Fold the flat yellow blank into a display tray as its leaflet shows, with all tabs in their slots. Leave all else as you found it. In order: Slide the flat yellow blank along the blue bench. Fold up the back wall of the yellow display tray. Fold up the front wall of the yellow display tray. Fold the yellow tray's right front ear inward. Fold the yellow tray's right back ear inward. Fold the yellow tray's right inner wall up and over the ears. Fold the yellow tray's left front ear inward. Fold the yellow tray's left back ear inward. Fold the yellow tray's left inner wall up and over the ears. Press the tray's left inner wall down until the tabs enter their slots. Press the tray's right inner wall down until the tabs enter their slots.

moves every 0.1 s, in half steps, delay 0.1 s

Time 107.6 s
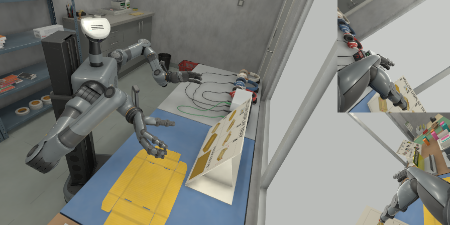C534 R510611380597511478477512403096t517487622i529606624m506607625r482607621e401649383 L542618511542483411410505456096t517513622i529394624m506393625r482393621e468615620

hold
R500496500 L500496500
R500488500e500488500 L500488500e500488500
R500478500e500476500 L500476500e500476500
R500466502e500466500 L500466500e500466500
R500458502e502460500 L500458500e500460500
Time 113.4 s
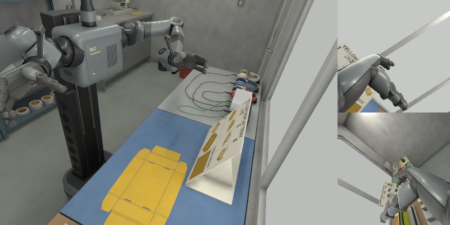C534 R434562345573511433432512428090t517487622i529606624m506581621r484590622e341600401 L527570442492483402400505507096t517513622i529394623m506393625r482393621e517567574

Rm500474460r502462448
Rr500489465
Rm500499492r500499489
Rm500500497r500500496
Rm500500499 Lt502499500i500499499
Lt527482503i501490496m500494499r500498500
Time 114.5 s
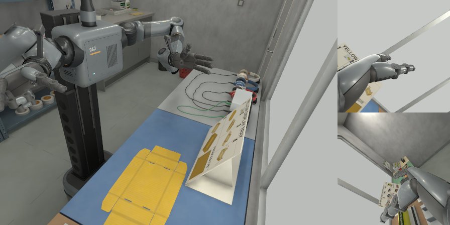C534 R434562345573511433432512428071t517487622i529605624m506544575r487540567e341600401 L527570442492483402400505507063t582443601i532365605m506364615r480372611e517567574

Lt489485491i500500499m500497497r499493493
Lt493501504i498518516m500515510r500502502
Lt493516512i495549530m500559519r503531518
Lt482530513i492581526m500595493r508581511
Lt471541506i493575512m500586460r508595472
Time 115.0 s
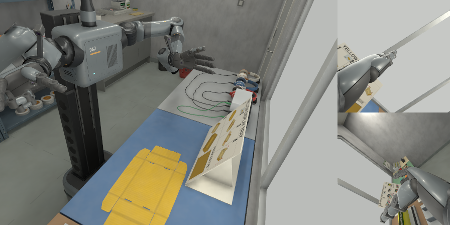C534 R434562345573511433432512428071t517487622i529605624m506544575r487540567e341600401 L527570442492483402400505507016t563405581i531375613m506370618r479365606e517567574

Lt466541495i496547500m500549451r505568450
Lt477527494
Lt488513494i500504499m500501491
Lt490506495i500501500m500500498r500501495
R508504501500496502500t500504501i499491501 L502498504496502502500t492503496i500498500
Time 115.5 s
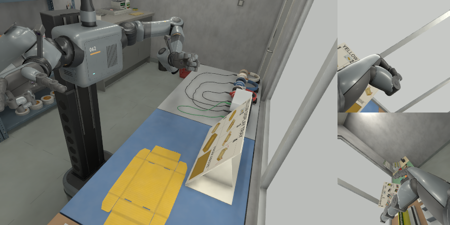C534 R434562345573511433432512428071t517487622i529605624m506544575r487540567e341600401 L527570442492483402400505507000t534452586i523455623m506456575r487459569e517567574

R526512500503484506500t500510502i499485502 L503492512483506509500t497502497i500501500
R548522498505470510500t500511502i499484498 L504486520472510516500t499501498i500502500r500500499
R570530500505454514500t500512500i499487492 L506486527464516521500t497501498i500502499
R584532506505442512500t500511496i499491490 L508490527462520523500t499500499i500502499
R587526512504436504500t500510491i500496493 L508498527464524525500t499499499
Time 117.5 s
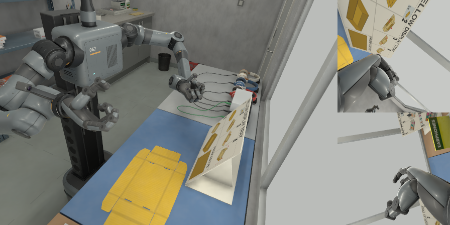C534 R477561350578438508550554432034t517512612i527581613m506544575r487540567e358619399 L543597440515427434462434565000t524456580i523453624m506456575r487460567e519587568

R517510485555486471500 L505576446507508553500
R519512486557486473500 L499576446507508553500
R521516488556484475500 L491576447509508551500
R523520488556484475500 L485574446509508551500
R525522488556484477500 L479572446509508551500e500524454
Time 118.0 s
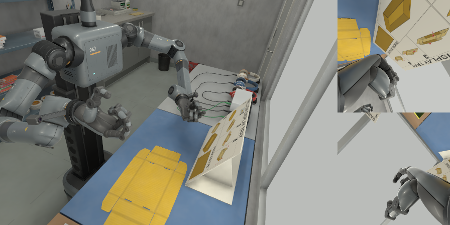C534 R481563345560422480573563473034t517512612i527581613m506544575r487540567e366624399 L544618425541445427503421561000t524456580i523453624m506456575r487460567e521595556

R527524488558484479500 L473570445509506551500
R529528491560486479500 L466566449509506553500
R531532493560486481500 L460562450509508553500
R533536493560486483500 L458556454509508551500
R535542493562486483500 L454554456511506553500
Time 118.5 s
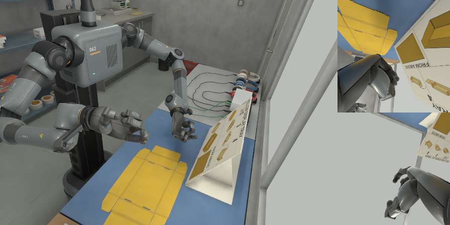C534 R489570341550432446585550516034t517512612i527581613m506544575r487540567e367619394 L537638411556475421544428554000t524456580i523453624m506456575r487460567e519604544

R537548493562488485500 L452550457511504553500
R539552493561490489500 L451544461509504551500
R539556493563492492500 L449540465509502551500
R538562497565494494500 L449536467509500553500
R538566499565496496500 L452532472511500553500
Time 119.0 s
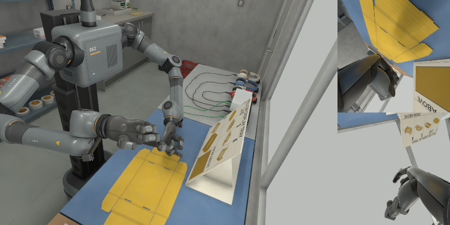C534 R498585338550465421587521545034t517511612i527581613m506544575r487540567e369609387 L524652400556510418575453546000t524456580i523453624m506456575r487460567e516610533

R540570500564498498500 L456530476511498551500
R540574504564498500500 L460526478511494551500
R541578510564500502500 L461522482511492551500
R543580516564500504500 L467516487512490549500
R542582520564502506500 L471514489514490549500
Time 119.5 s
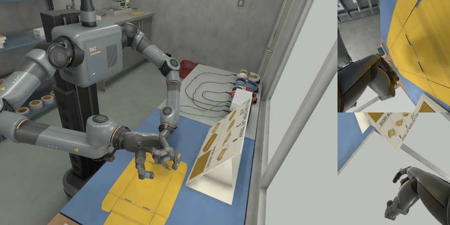C534 R509606339550515415586489549034t517511612i527581613m506544575r487540567e377602381 L512661393546544423588489546000t524456580i523453624m506456575r487460567e513611524

R542584526563502510500 L477510492514488547500
R541586530563504514500 L482506494512488543500
R541588534563506516500 L488504497509488537500
R537590537562506520500 L490502497507488531500
R531592539560508525500 L492502497509488531500
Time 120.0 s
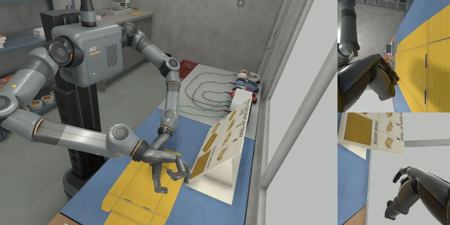C534 R520631346543564436590473534034t517511612i527581613m506544575r487540567e389595377 L505665392530569434581519556000t524456580i523453624m506456575r487460567e513609519

R521592538557510531500 L494500497511486535500
R509594537553510537500 L494498497510484541500
R497590538551508541500 L494496497512482545500
R484582543548504545500 L496494498512480545500
R476566546547500540500 L498492498512480543500
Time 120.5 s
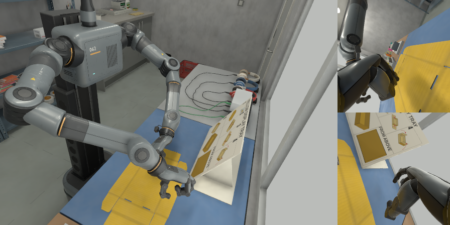C534 R523657356514596475598489515034t517511612i527581613m506544575r487540567e408586375 L503665391512582445562538569000t524456580i523453624m506456575r487460567e513607517

R476546542539498532500 L500494498511482539500
R481528532528498523500 L500494498507486531500
R488512517 L498496500505494516500
L498498500
hold
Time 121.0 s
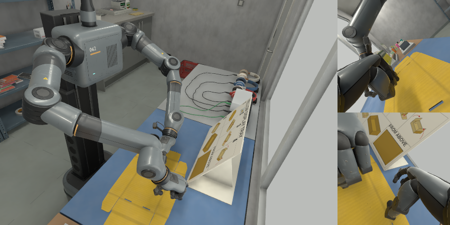C534 R517668366489599503598510515034t517511612i527581613m506544575r487540567e417587377 L502664391492588452538547580000t524456580i523453624m506456575r487460567e513605516

hold
L493520511
L484538521
L482544522500498500500
L486540519
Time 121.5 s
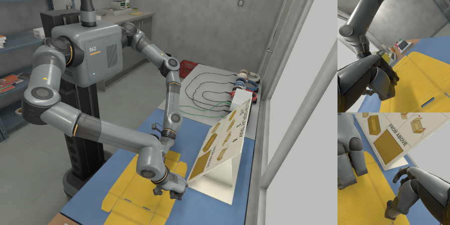C534 R517668366489599503598510515034t517511612i527581613m506544575r487540567e417587377 L500668393492588453538547580000t524456580i523453624m506456575r487460567e512608517

L493536513
R500500502 L499532508
R503500508 L503524510
R506500519 L502520522
R511502539 L504520541
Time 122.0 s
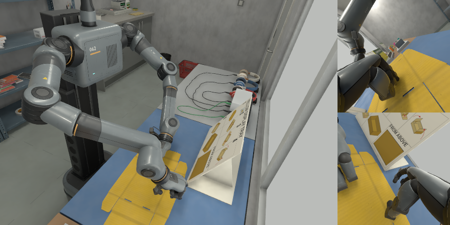C534 R517668366489599503598510515034t517511612i527581613m506544575r487540567e417587377 L499675396493587452537547580000t524456580i524451624m506456575r487460567e510614520

R515502556 L505518557i500504499
R518502566 L508516567
R518500568 L510514571i499509497
R518502568 L512514571i499511497
R518500566502498500500 L512514569i499511497
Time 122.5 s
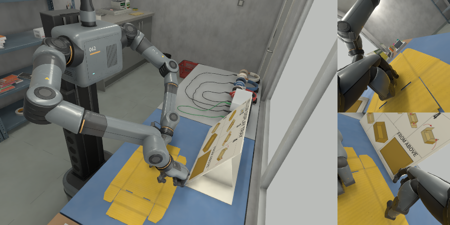C534 R521668381489599503598510515034t517511612i527581613m506544575r487540567e418587377 L500676410493587451537548580000t524456580i524443627m506456575r487460567e513615534

R518502566 L510516569i499511496
R518502566 L510516569i499512496
R516502564 L510516569i499514495
R516502564e521504508 L510516569i499515494e493500560
R517502560 L510518567i499516494
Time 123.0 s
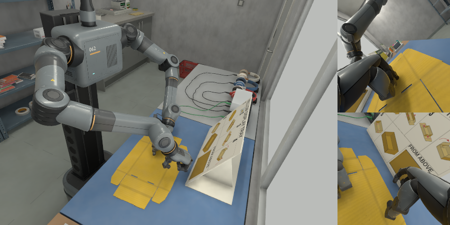C534 R525668399489599503598510516034t517511612i527581613m506544575r487540567e422589379 L502676427492587451537548579000t524456580i524448625m506456575r487460567e514614550

R515500554 L509518559
R509502533 L507518539i499514494
hold
hold
Li499514494
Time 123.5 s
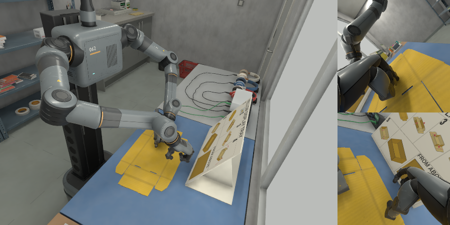C534 R528669410489599503598510516034t517511612i527581613m506544575r487540567e426591381 L503675437492587451537548579000t524456580i524451624m506456575r487460567e512613560

L503520506
hold
hold
R504502498
hold
hold
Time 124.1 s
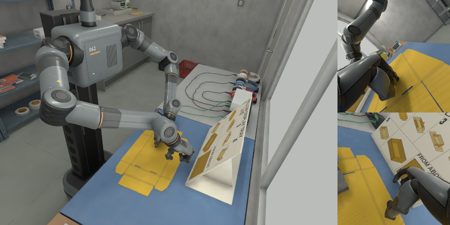C534 R528669409489599503598510516034t517511612i527581613m506544575r487540567e426591381 L503675437492587451537548579000t524456581i524452624m506456575r487460567e512613560

hold
R500524502 L503522506
R500546502
R500554500500502502500 L506524505
R502542498 L506526505i499514493
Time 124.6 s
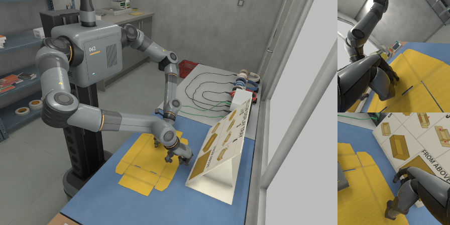C534 R528675410489599503598510516034t517511612i527581613m506544575r487540567e427593382 L503675437492587451537548579000t524456581i524452624m506456575r487460567e512613560

R502526500 L506526505
Li499514493
Li499515492
Li499515492
R496512500i500502502 Li499515492
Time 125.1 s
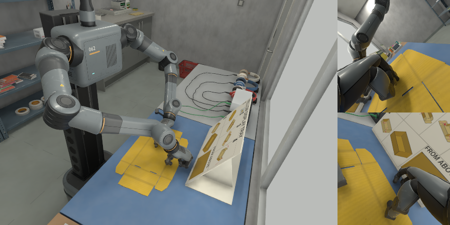C534 R528678410490599504598509515034t517511612i527580612m506544575r487540567e428596383 L503675437492587451537549579000t524456580i524452624m506456575r487460567e512613560

R488510501i500503502 Li499516492
R479508506
R473508508
R473506508
R484506503
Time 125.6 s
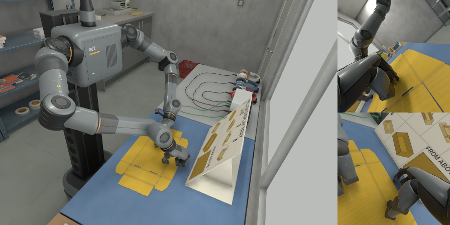C534 R524677411490599503598509515036t517511612i527584613m506544575r487540567e425596382 L503675437492587451537549579000t524456580i524452624m506456575r487460567e512613560

Ri500496501
R493498505500500504500i500494500 Li499516492
R491488505i499493500
R489478507i499490499
R485474509i499489498e491478491 Li499516492
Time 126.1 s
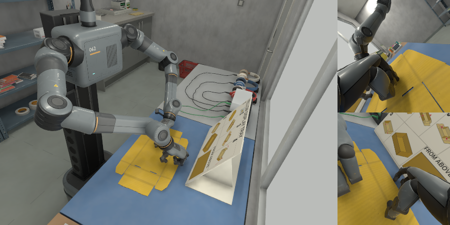C534 R522675411489599503599510513038t517512612i528588615m506544575r487540567e422595381 L503675437491587451537549579000t524456580i523453624m506456575r487460567e512613560

R479476512i499487498e485474489
R477480514i499486497e483484490
R489488509i499485497e492490495 Li499516493
R508498499i499484497
R527516486i499486498
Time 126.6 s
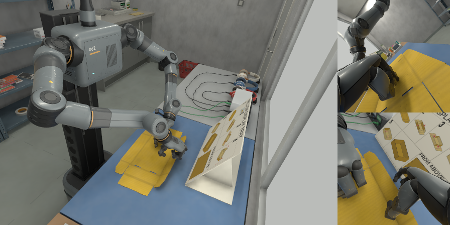C534 R520668413490599504599510513035t517512612i527581612m506544575r487540567e420591379 L503675437492587451537548579000t524456581i523453624m506456575r487460567e512613560

R542526478i500500501
R532544481i501507502 Lt500499500
R515550487i501509502
R503536492
R500512496 Li499514493
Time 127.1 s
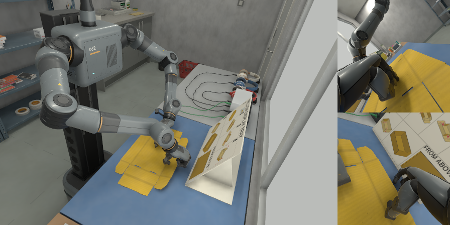C534 R526677409488599503598511515034t517511612i527579613m506544575r487540567e426595382 L503675437491587451537548579000t524457581i523453624m506456575r487460567e512613560

R488504501
R478502504500500500500
R476496504
R478490500
R484482497
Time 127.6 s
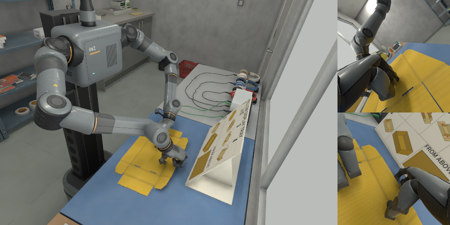C534 R521676410489599503598510515035t517511612i527582613m506544575r487540567e422595381 L503675437491587451537549579000t524456581i523453624m506456575r487460567e512613560

R486480495
R494488495
R498496496i500498499
R502500498 Li499514493
Ri500497499
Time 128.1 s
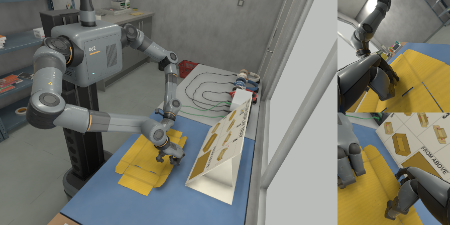C534 R518673409489599503598511515035t517511612i527583613m506544575r487540567e418592379 L503675437491587451537549579000t524456581i523453624m506456575r487460567e512613560

hold
R499498494i500497499
R484490480e481482490
R471484469i500496499e467472485
R459482466
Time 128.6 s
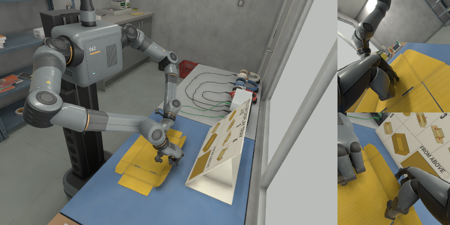C534 R516672407489599503598511515035t517512612i527583613m506544575r487540567e417591378 L503675437491587451537549579000t524456581i523453624m506456575r487460567e512613560

R456484474
R461490488 Li499515493
R466498503i500495500
R465506511
R465512513 Li499514494
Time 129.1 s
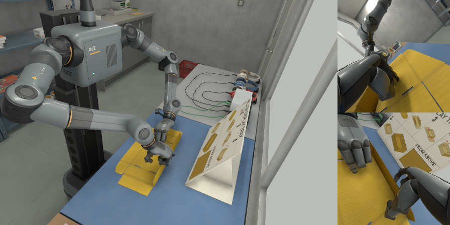C534 R505668404489599504598510514035t517512612i527582613m506544575r487540567e406586375 L503675437491587451537549579000t524457581i523453624m506456575r487460567e512613560

R469518511
R477520510 Li499513494
R490514505 Li499514494
hold
hold
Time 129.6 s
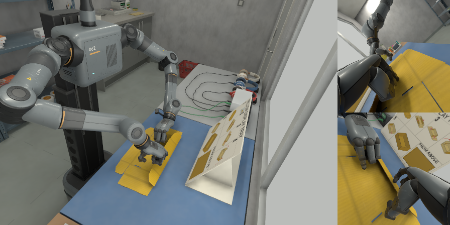C534 R499671406490599504599510514034t517512612i527581613m506544575r487540567e401586374 L503675437491587451537548579000t524457581i523453624m506456575r487460567e512613560

R500480498500498502500
R501454492500496502500
R495446488500482498500
R485454487502466496500i500501500 Li499513494
R475474488507452495500i500503500
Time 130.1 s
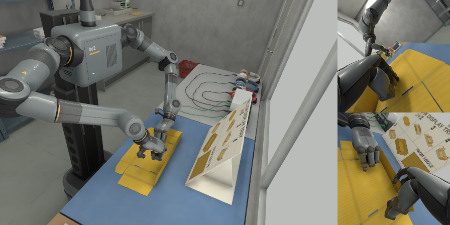C534 R497662404490599503597509523033t517512612i527578613m506544575r487540567e399581374 L503675437492587451537548579000t524457581i523453623m506456575r487460567e512613560

R469490491507442493500
R466498493507438491500 Li499512494
R466500493507436491500
R466500497509436491500
R468502501507436493500e506510499 Li499513494
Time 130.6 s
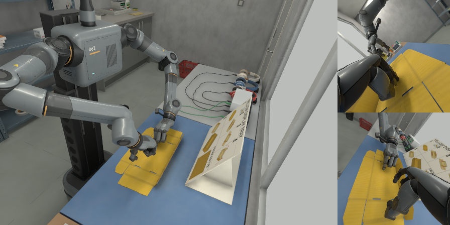C534 R488659402496600505572500570034t517511612i527581613m506544575r487540567e394575374 L503675437492587451537549579000t524456581i523453624m506456575r487460567e512613560

R471506511503436494500 Li499514493
R476508522498434498500
R479512532494434499500 Li499513494
R484514543492436499500 Li499514494
R486516547490438501500
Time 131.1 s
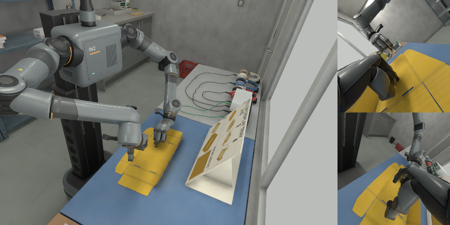C534 R480660408498600502520498598034t517511612i527581613m506544575r487540567e398579374 L503675437491587451537549579000t524456581i523453624m506456575r487460567e512613560

R486516549488438501500e546512504 Li499513494
R486516549488438501500e552508507
R487516551488438499500
R491524555488442499500 Li499512494
R495534560490450501500
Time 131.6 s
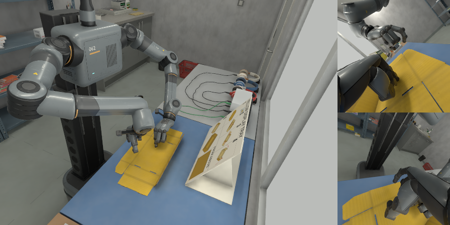C534 R476664421501600490462509592034t517511612i527581613m506544575r487540567e410582375 L503675437492587451537548579000t524457581i523453624m506456575r487460567e512613560

R505546559494468501500 Li499513494
R513554551
R513552531500498500500 Li499514493
R507542513 Li499514494
R504524502
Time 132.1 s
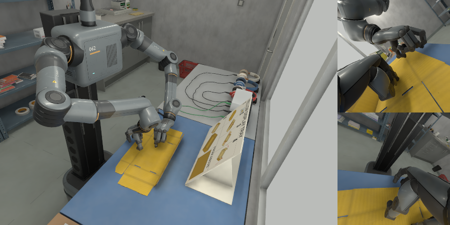C534 R477676434502599486445513582034t517511612i527581613m506544575r487540567e423591380 L503675437491587451537549579000t524456581i524452624m506456575r487460567e512613560

R504510498
Ri500501501 Li499512495
hold
Ri500502502
R514504497
R526504496
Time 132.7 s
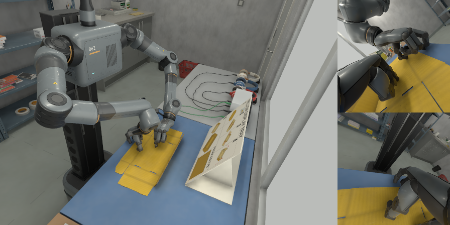C534 R477678434502599487445512582034t517511612i527580612m506544575r487540567e423593380 L503675437492587451537548579000t524457581i523453624m506456575r487460567e512613560

R532506497
R532506497
R522506496
R516504495e506494501
R514496497
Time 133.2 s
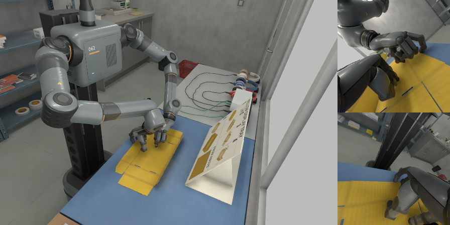C534 R481677434501599487444512582036t517511612i527584613m506544575r487540567e427594382 L503675437492587451537548579000t524457581i523453624m506456575r487460567e512613560

R516486497i500497501
R518476496i500495500
R523470492i500493500
R527470488i499491499 Li499511495
R529474487i499489498
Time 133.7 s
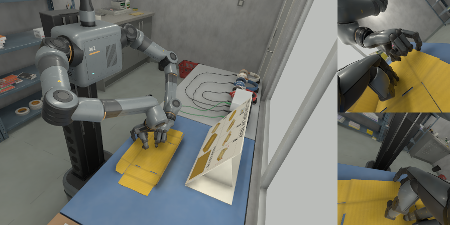C534 R483672433502599487444512582038t517512612i528588615m506544575r487540567e428591382 L503675437492587451537548579000t524457581i523453624m506456575r487460567e512613560

R517480493i499487497
R498488500i499485497 Li499511494
R476508504i499486497
R459526510i500501500
R467540505i501505501 Li499510495
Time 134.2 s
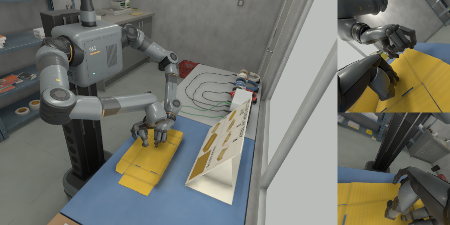C534 R481670434502599486445512582031t517511612i526575612m506544575r487540567e426590381 L503675437492587451537549579000t524456581i523453624m506456575r487460567e512613560

R486548497e496514502 Li499508496
R498534496i500503501
R504512496
R515502491 Li499513495
R526502484i500501500 Li499508497
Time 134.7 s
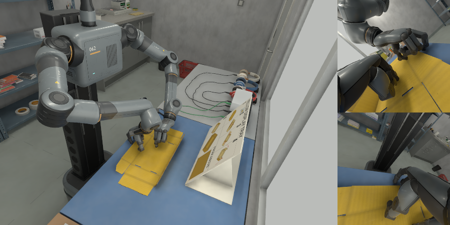C534 R478677434502599487445512583034t517511612i527580613m506544575r487540567e424592381 L503675437492587451537548579000t524456581i524452624m506456575r487460567e512613560

R528496482 Li499510496
R524490484 Li499513494
R518482482i500499500
R512478483
R507484487i500498500
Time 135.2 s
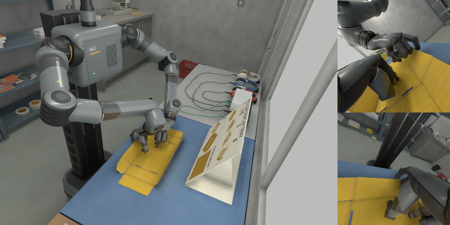C534 R483674430502599486445513583035t517512612i527583613m506544575r487540567e426592381 L503675437492587451537548579000t524456581i523453624m506456575r487460567e512613560

Ri500497500
hold
Ri500496499
R503500494i500496499
R502494476i500495499
